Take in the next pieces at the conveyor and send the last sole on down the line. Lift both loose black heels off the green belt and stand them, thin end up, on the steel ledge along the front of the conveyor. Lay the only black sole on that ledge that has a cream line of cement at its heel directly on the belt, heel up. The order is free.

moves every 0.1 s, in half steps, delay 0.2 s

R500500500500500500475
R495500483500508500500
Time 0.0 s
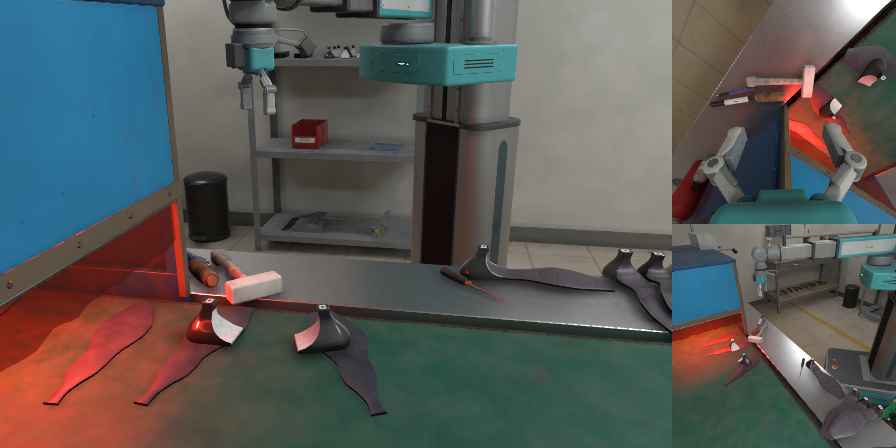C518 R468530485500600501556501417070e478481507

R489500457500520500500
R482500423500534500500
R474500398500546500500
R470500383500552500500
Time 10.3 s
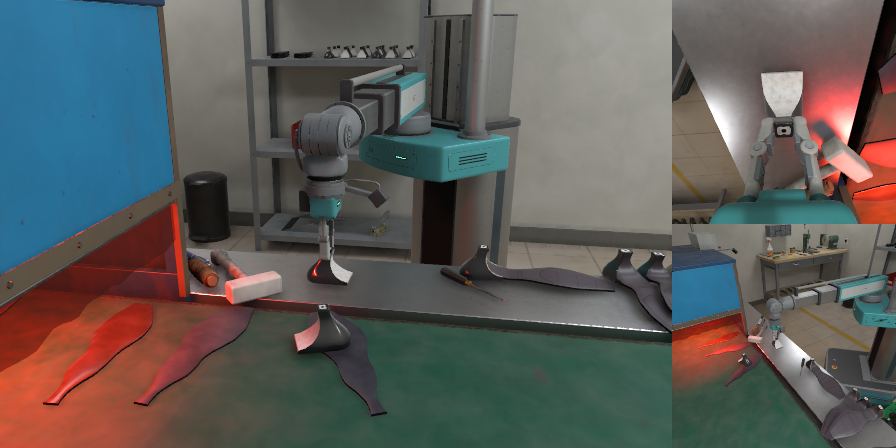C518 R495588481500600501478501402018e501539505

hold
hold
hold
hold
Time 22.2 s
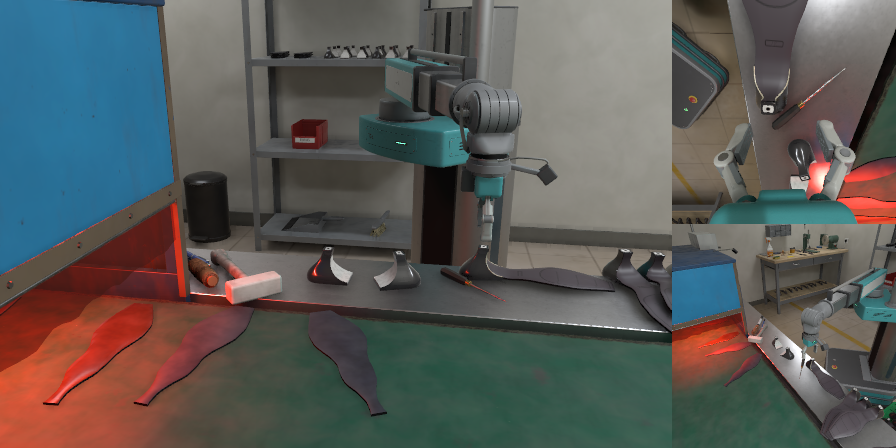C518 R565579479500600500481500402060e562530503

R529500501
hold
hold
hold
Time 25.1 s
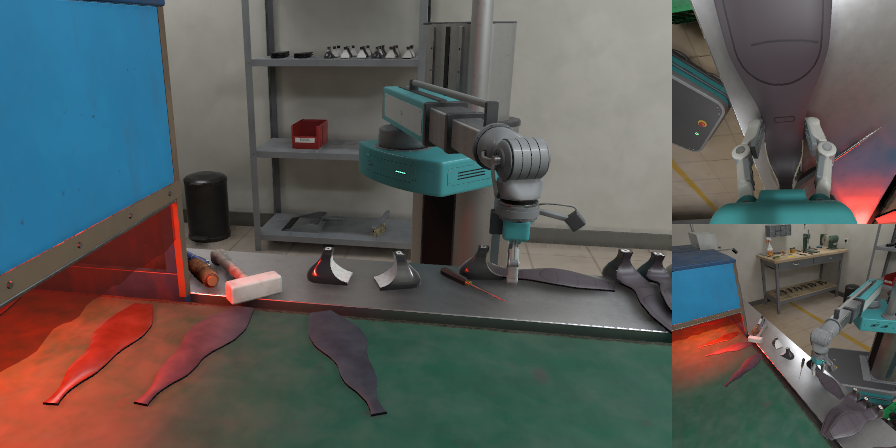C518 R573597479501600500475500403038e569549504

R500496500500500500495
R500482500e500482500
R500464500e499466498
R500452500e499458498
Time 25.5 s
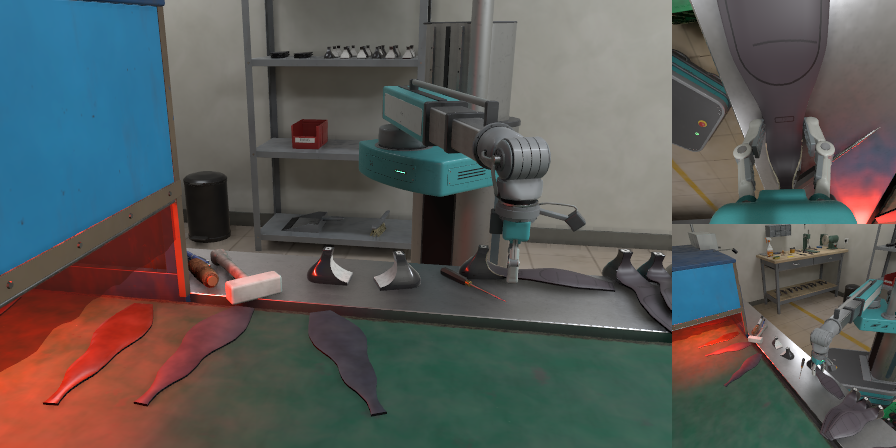C518 R573596479501600500475500403037e569547504

R500454500e499456498
R500464500e499464498
R500480500e499482498
hold
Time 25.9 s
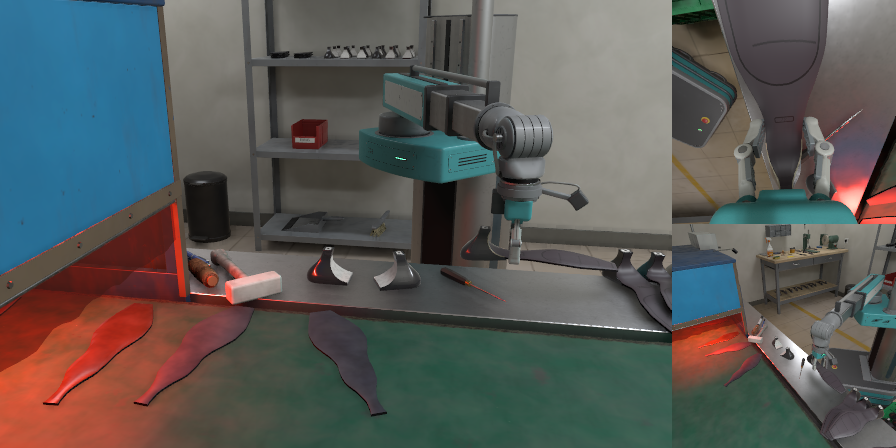C518 R573587479501600500475500403036e569538504

hold
R490500480
R481500454
R472500429
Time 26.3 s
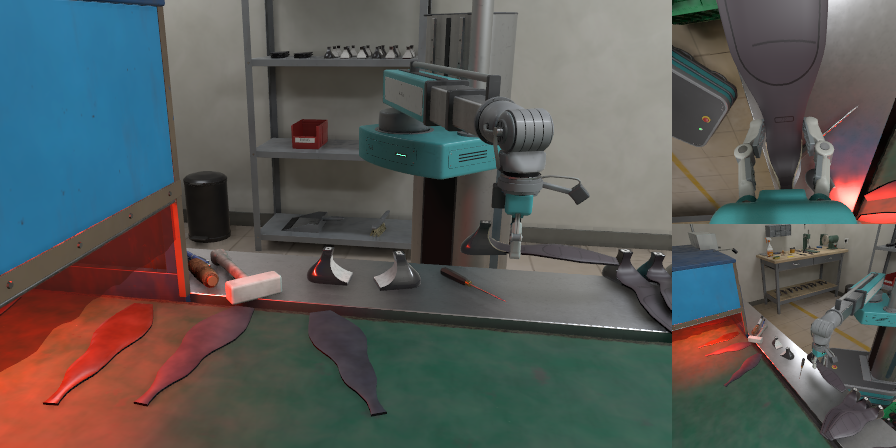C518 R572586478500600500475500403036e568537502

R468500414
R463500407
R463500407
R463500409
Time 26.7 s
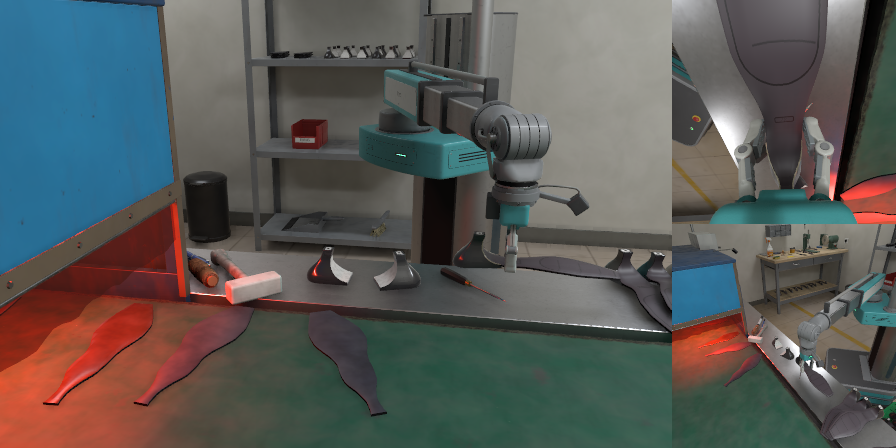C518 R565586460501600500475500403036e562537484

R463500407
R465500406
R463500409
R463500409
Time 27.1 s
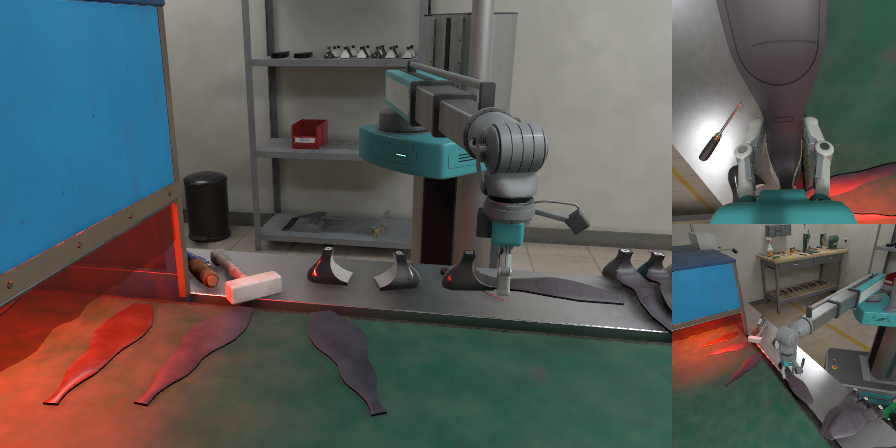C518 R557586439501600500475500403036e555537464

R464500411
R471500428
R481500452
R491498478
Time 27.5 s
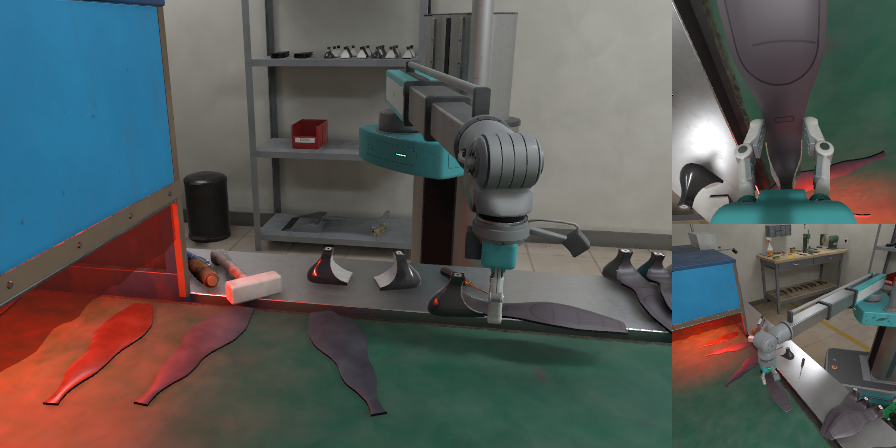C518 R550586421501600500475501403036e549537445

R498500494
hold
hold
hold
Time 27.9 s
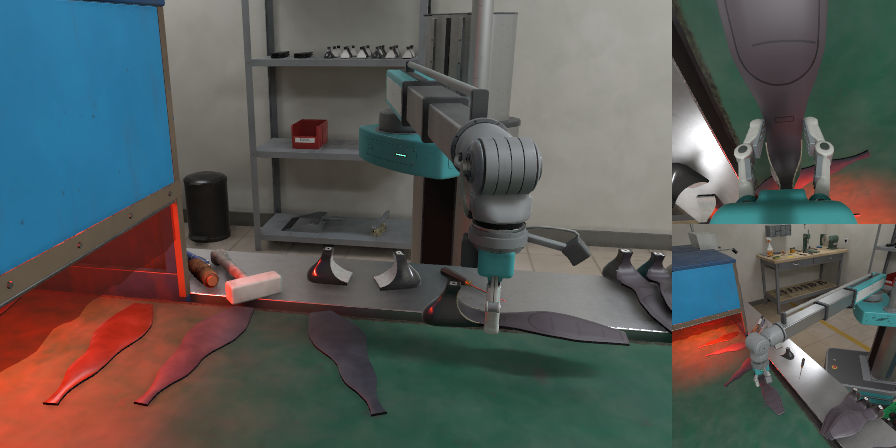C518 R549586418501600500475500403036e548537443

R500510500e501512497
R500526500e501528497
R500542500e501538497
R500548500e502544499
R500548500e502544499
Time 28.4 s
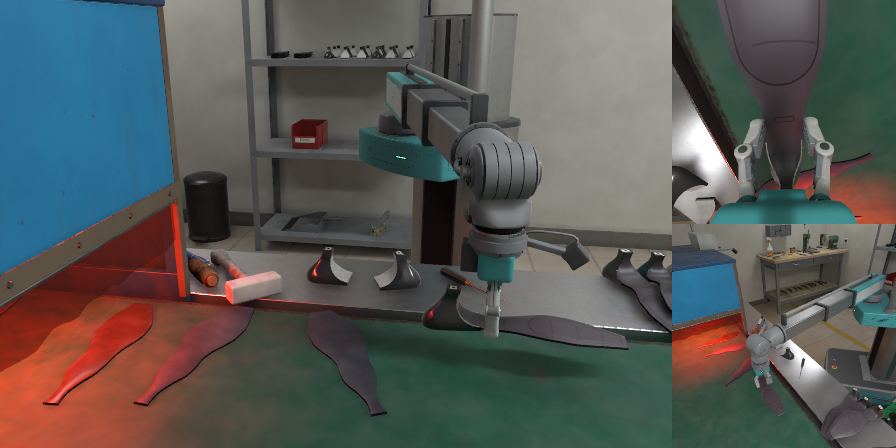C518 R549590418501600500475500403036e548542443

R500536500e502538499
R501520502e502520499
R501504502
hold
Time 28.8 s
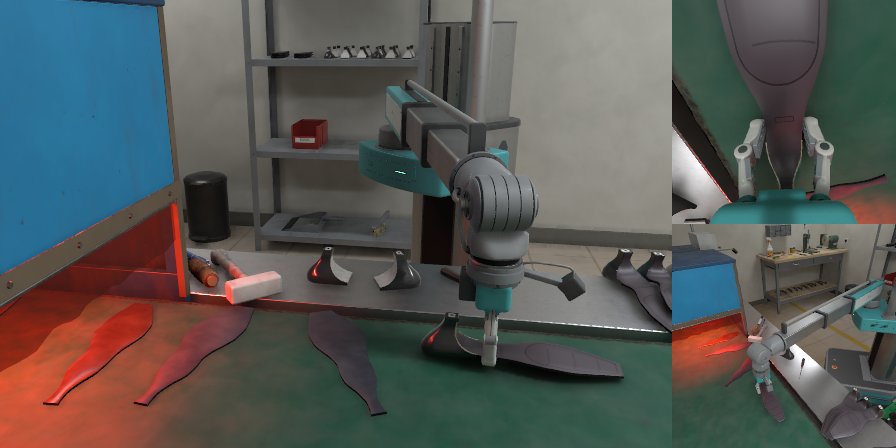C518 R549599418501600500475500403036e548550443

hold
hold
R500500500503500501524
hold
R500500500500500500500
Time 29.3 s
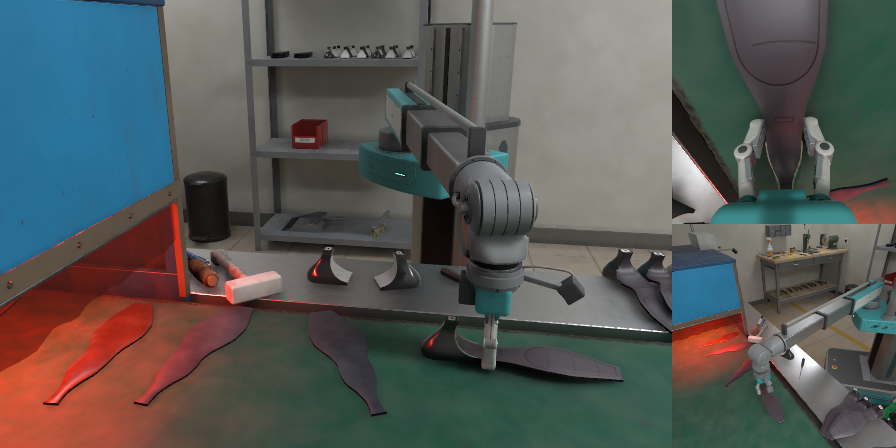C518 R549599418501600500475500403036e548550442

hold
hold
hold
hold
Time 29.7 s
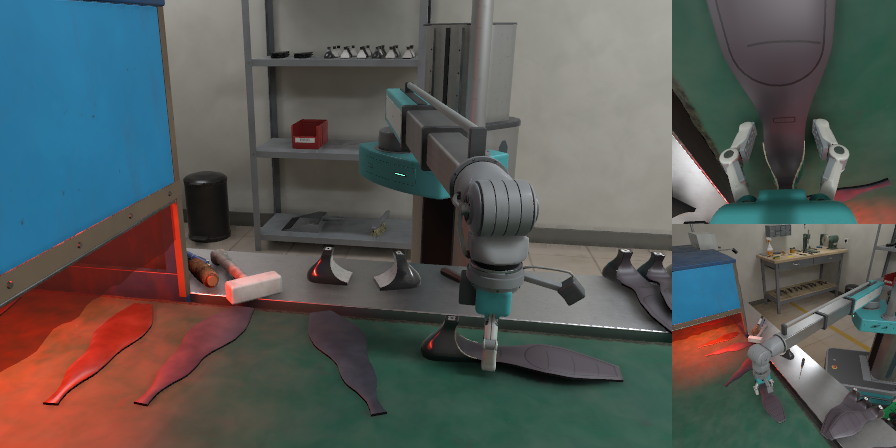C518 R549599418500600500475500403060e548550442

hold
R500498500
R500488500e500488500
R500474500e500474500
R501460502e500464500
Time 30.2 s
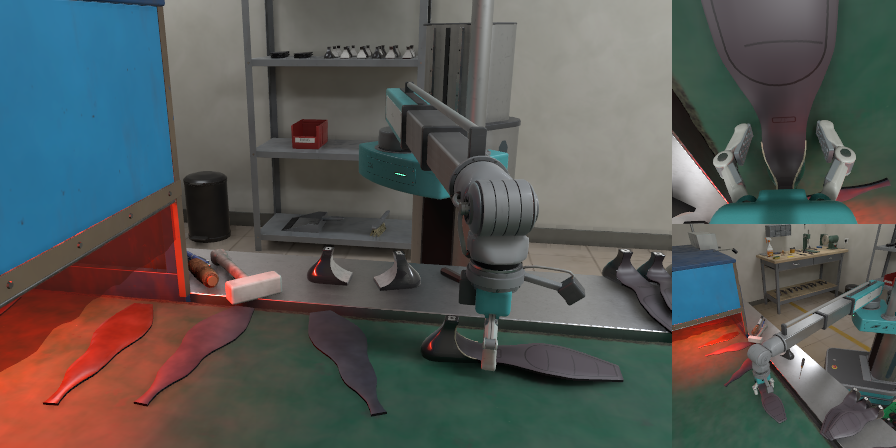C518 R549598418500600500475501403060e548549442

R501448502e500456500
R500442500e500456500
R500444500e499456498
R500444500e500456500
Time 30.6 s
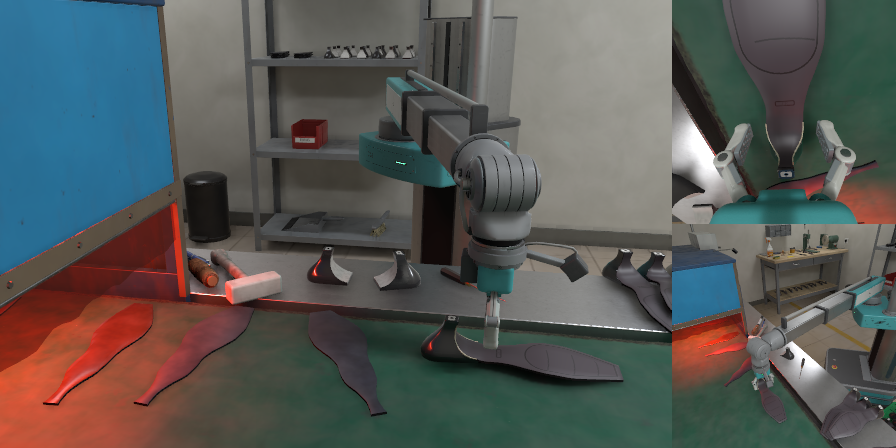C518 R549589418500600500475500403060e548540442

R500442500e500456500
R500444500e500456500
R500442500e500456500
R500442500e500456500
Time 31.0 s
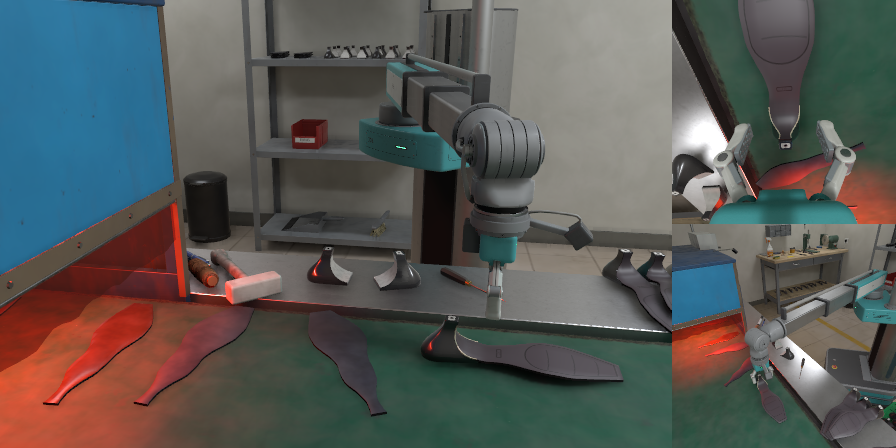C518 R549579418500600500475500403060e548530442

R500444500e500456500
R500452500e500456500
R500468500e500468500
hold
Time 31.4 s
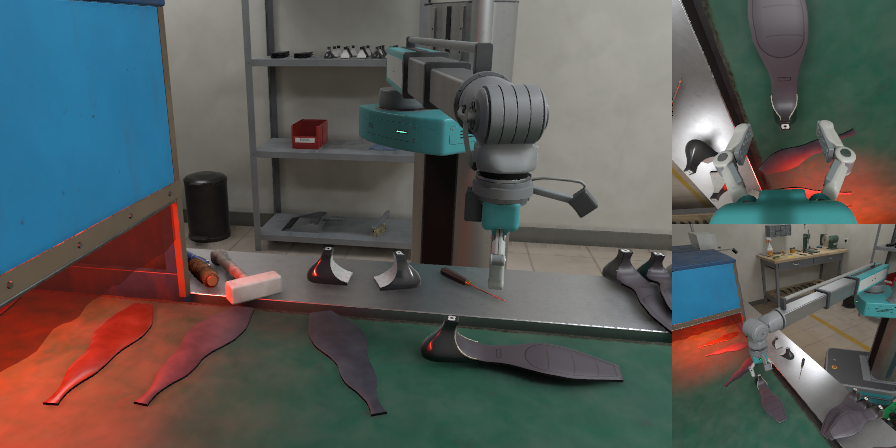C518 R549569418500600500475500403060e548520442

R500500500
hold
hold
hold
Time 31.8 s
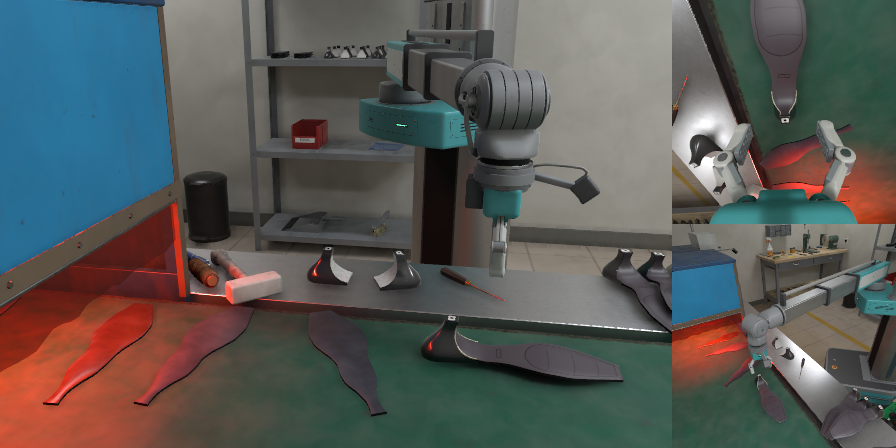C518 R549567418500600500475500403060e548518442

hold
hold
hold
hold
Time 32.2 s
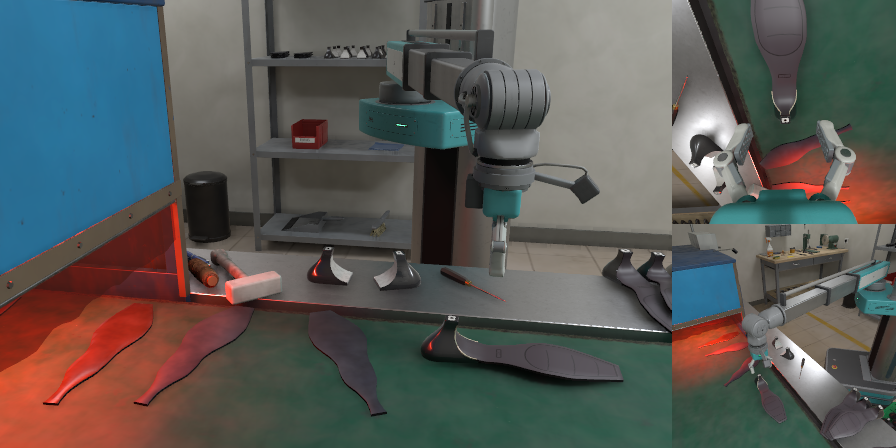C518 R549567418500600500475500403060e548518442

hold
hold
hold
hold
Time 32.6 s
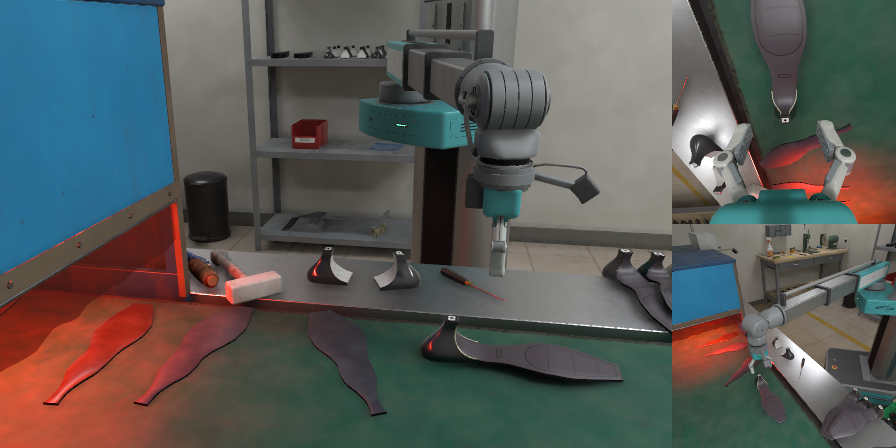C518 R549567418500600500475500403060e548518442

done
